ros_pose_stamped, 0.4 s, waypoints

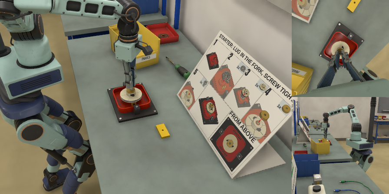R 276 -341 95, 1 0 -100, -83 -55 -1, 10. Base. Camera -156 -1090 729, 43 65 -63, 83 -55 0
pose: {position: {x: 0.2761, y: -0.3408, z: 0.0949}, orientation: {x: -0.881, y: 0.473, z: -0.003, w: 0.003}}
gripper: {position: 0.0095}
base: {forward: 0.0000, left: 0.0000, turn_left: 0.000}

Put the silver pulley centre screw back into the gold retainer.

pose: {position: {x: 0.2761, y: -0.3408, z: 0.0892}, orientation: {x: -0.880, y: 0.474, z: -0.002, w: 0.000}}
gripper: {position: 0.0076}
base: {forward: -0.0001, left: 0.0001, turn_left: 0.000}
